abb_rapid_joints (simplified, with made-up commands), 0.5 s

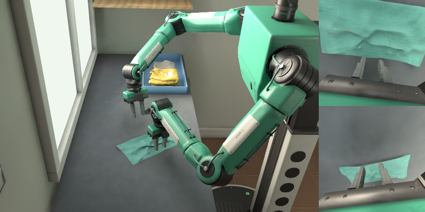R joints 73 39 -101 90 -87 63 -72, 569 -172 879, -14 24 -96, -87 -49 0, 35. L joints 33 13 -64 95 35 -98 4, 469 -6 820, 0 0 -100, -87 -50 0, 32. Torso joints 756. Base. Camera 542 1113 1782, -5 -83 -55, -100 3 3
T_ROB_R: MoveAbsJ [73.4,39.3,-101.1,89.6,-87.3,62.8,-72.2], v10, fine, tool0;
T_ROB_R: g_MoveTo 34.9;
T_ROB_L: MoveAbsJ [33.4,12.8,-63.8,94.9,35.3,-98.4,4.3], v10, fine, tool0;
T_ROB_L: g_MoveTo 31.6;
Set_torso [756.3];
Set_base [0.0,0.0,0.0];

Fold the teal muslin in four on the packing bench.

T_ROB_L: MoveAbsJ [32.6,11.7,-64.8,91.7,33.9,-95.8,3.9], v50, fine, tool0;
